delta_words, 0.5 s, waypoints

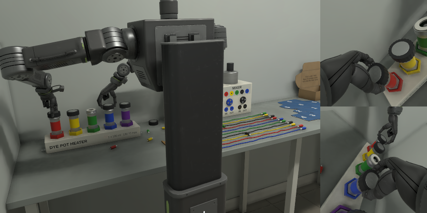R -283 345 1318, 1 100 1, -97 1 -25, 52, tips 13 7 105, 20 72 105, 5 72 105, -9 36 47, -18 35 42. L -526 347 1217, 0 100 -1, 23 -1 -97, 52, tips 12 -7 105, 20 -72 105, 5 -72 105, -9 -36 47, -19 -35 43. Base. Camera 528, -1 27 96, 100 4 0

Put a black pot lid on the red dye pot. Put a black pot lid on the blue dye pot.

R down 1 near 1 cw 55 tipleft 1 close 15t501519498i498490499m500491499r500499500l500500500 L left 1 down 1 away 1 tipaway 1 cw 59 close 15t501482498i499511499m500509499r500500500l500500500 B500500500
